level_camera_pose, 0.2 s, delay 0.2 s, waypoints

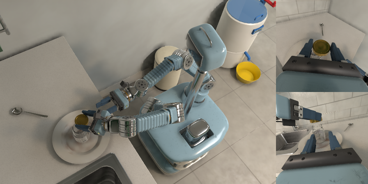R -144 1092 568, -82 -5 -57, -57 0 82, 44. L -215 1036 487, -88 37 29, 31 0 95, 59. Camera 2098, 2 85 52, 100 -2 0
R464773392418495443443500582044 L446759372412537529531500595059

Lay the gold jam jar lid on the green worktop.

R472772407418492443443500582049 L440759382412537529531500595046
